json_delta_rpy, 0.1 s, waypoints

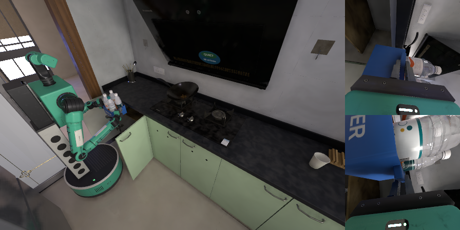R 467 -108 799, 80 60 1, -1 -1 100, 14. L 465 110 801, 80 -60 0, 0 -1 100, 14. Base. Camera -107 -1328 1687, 59 51 -63, 64 -77 -3

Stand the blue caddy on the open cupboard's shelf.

{"right": {"position": {"x": -0.1, "y": -0.7, "z": -32.3}, "rotation": {"roll": 0.0, "pitch": -0.3, "yaw": -0.5}, "grip": 0.00}, "left": {"position": {"x": -0.1, "y": -0.7, "z": -32.5}, "rotation": {"roll": -0.4, "pitch": 0.2, "yaw": -0.3}, "grip": 0.00}, "base": {"forward": 0.1, "left": -0.1, "turn_left": 0.0}}
